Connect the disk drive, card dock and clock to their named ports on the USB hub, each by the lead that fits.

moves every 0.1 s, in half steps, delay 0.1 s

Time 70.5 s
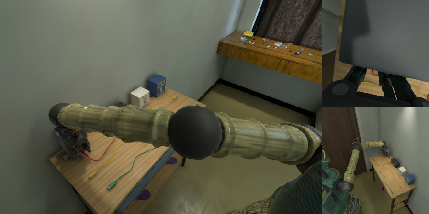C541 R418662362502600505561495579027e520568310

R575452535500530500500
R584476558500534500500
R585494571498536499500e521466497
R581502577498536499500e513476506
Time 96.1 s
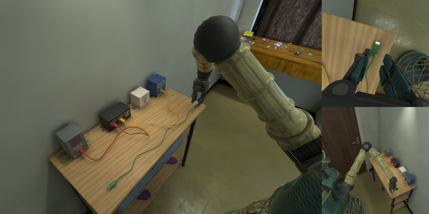C541 R564662459500600500578500437032e536537364

R499526504498500499497
R499550509
R499556509e487526534
R501544503
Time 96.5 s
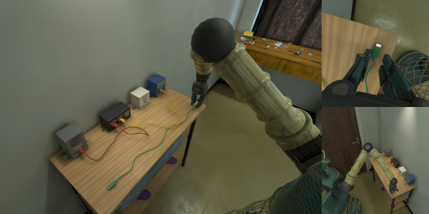C541 R563669461500600499578499437029e535539368

R501524498
hold
R500502500
R500502500500502500500
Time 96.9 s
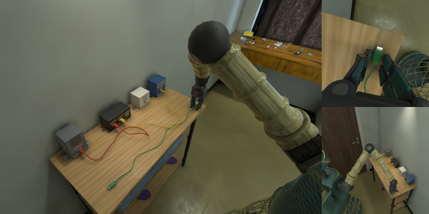C541 R563673461500600500578500437029e534542371

R500502500500502500471
hold
hold
hold
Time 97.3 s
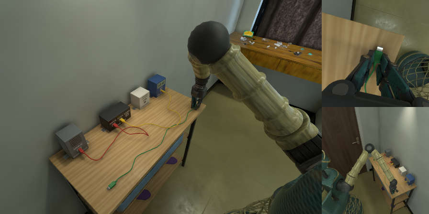C541 R563673461500600500577500436016e534542371

hold
hold
R491474506
R480450513500498500500
R473440516500484500500
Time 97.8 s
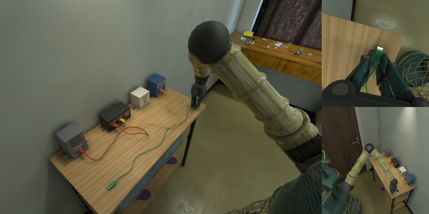C541 R562670462500600500577500436016e534542370

R470442516500470500500e512480482
R463450519500462500500e512482486
R456460519500462500500
R449466519500462500500
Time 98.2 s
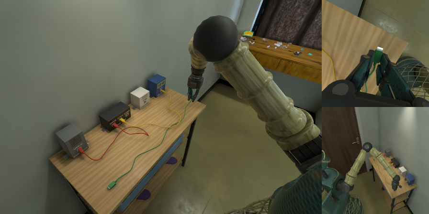C541 R555659466501600500589499455016e536538366

R447472518502462501500
R444478516501462503500
R441484513499462502500e506496506
R438490510500462500500
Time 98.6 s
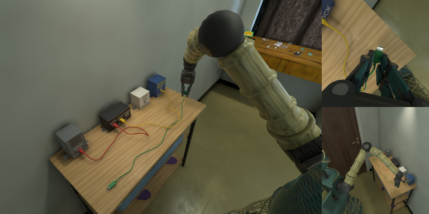C541 R543653469500600500598500482016e539534366

R437494501500462500500
R438494492501462503500
R439496484501462503500e504494493
R443502474499462502500e499496487
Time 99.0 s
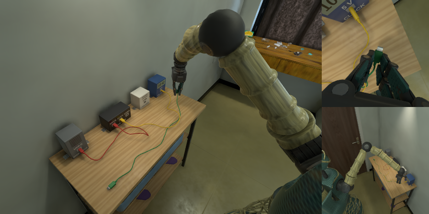C541 R529652469500600500599500510016e540534367

R443506470500462500500
R447508465500462500500
R452508461499462502500
R454510457499462502500
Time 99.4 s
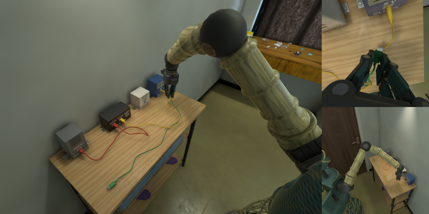C541 R517654462501600500592499538016e539533363

R454512457499462502500
R456516459499464502500e502498487
R458522458499462502500e498500489
R462530460500462500500
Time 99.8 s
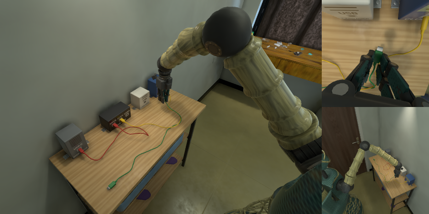C541 R508657453500600499578500562016e541532361

R464536467500464500500
R465534484499472502500
R466524501499482502500
R478510505
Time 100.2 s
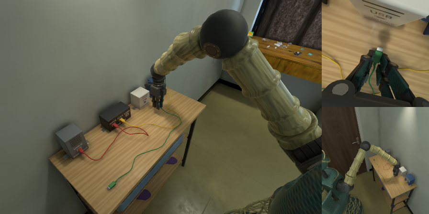C541 R500664448500600499561500579016e539533361

hold
R501498498
hold
hold
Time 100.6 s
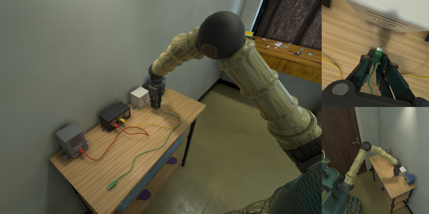C541 R498665449500600499560501580016e538534363

hold
R479496503503500502500
R460496507508500503500
R459498511
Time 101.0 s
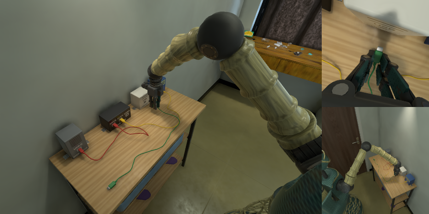C541 R495665449499600500560500580016e538535363

R471500515
R483498515
R489498509e491512503
R488498507
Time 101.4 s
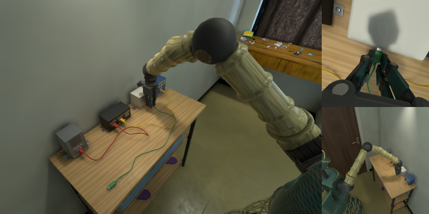C541 R489665452499600502560499580016e535538364

R489498505
R492498509
R489498509
R485498512
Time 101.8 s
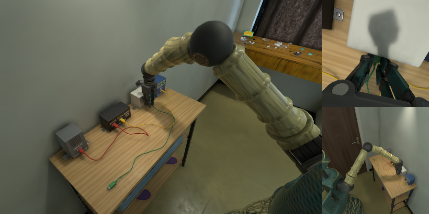C541 R487665453499600502560499580016e534540364

R481498514
R481500514
hold
R494500506
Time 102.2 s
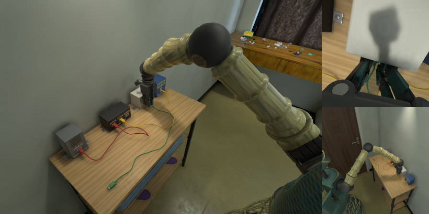C541 R486665454501600501560499580016e533542365

R500500500
R501500498
hold
R501498498
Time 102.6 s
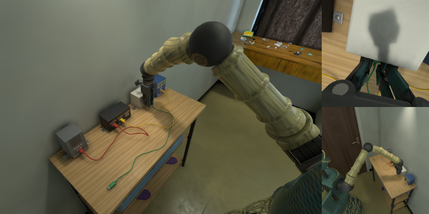C541 R486665454499600502560499580016e533541365

hold
R501498498500500500514
hold
hold
hold
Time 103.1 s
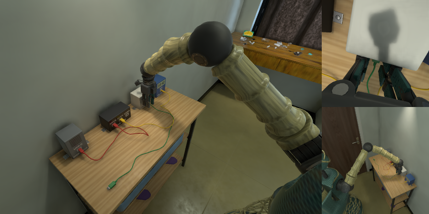C541 R486665454499600502560499580030e533541365

R502494497
R509470489
R514444476500496500500
R508436445500482500500e531454449
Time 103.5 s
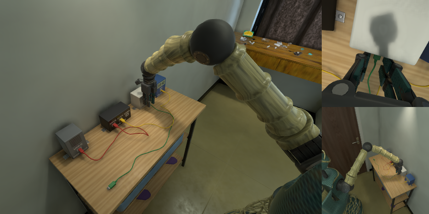C541 R487661453499600502560499580030e535539364

R498448417500468500503e532456437
R483474402500462500500
R475492397500462500500
R471502395498462499500
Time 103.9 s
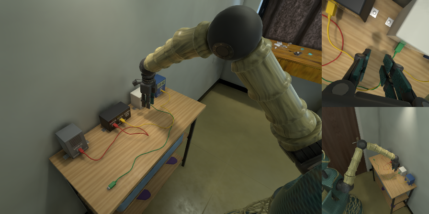C541 R486652435498600502540499592033e542529352

R468502392498462499500e514484447
R468502392498462499500e512488446
R469500395500462500500e513490451
R470502396498460499500e515490455
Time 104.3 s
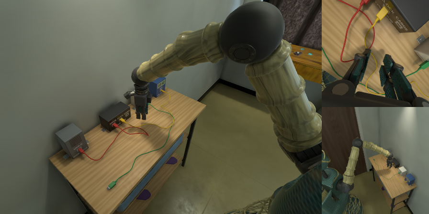C541 R479653412499600502512499599033e545526340

R469502395498462499500
R467502394498462499500
R469502395500462500500
R469502395499462502500e509496461
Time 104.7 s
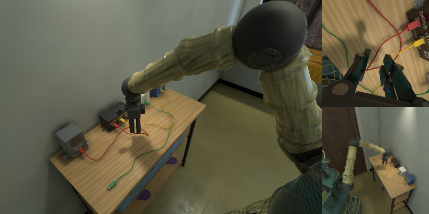C541 R473654390499600501483499599033e548524330

R469502395497462501500e508500462
R467502394498462499500e507502464
R469504395498462499500e505502467
R469504395500462500500e504504469
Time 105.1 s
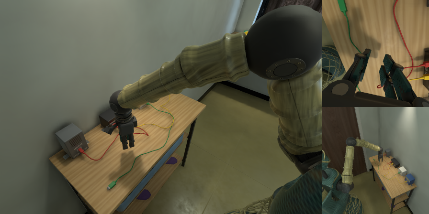C541 R466655367499600501456499590033e550524321

R470508396500462500500e501508469
R469516398497462501500e495514471
R471524402497462501500
R478530418500468500500
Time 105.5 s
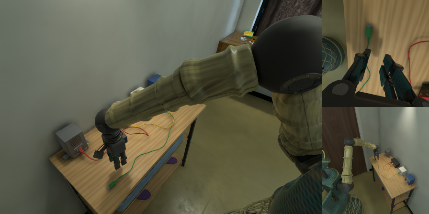C541 R460657345500600500432499574033e550526314

R487528441500476500500
R492516468
R497506491497496501500
hold
